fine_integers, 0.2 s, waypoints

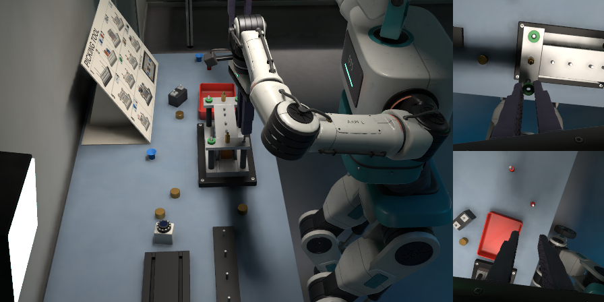R 399 -360 228, 0 0 -100, -98 -20 0, 32. L 392 54 170, 0 0 -100, 31 -95 0, 18. Base. Camera 453 1086 981, -1 -76 -65, -100 0 2
39939,-35989,22839,24310,-19893,24,3158,39238,5377,17024,-31018,-4877,1,1768,0,0,0

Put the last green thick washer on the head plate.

39940,-35986,22843,24311,-19892,25,3158,39190,5428,16024,-31025,-4853,28,0,18,1,0
